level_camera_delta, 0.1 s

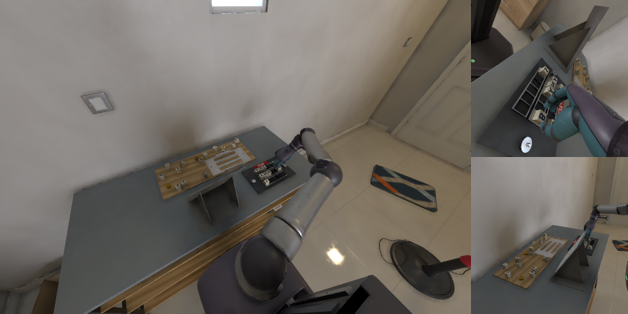R 268 709 652, -11 98 19, -88 0 -48, 28, tips 14 24 124, 24 67 126, 6 68 125, -10 43 56, -22 42 51. Base. Head -31 44. Camera 1518, 0 70 71, 100 0 0

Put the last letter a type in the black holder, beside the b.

R492470504499506500502t500499500i500502500m500500500r500499504l500499503 B500500500
